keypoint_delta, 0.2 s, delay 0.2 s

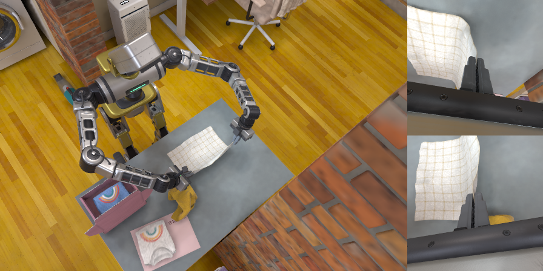R 55 1411 454, 59 69 43, 66 -10 -74, 2. L 272 1412 627, -22 93 -28, 63 -9 -77, 2. Base. Camera 1546, 8 90 42, 100 -8 0

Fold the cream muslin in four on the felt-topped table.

R472495537507507481502504490 L468499536516497489522500482 B500500500
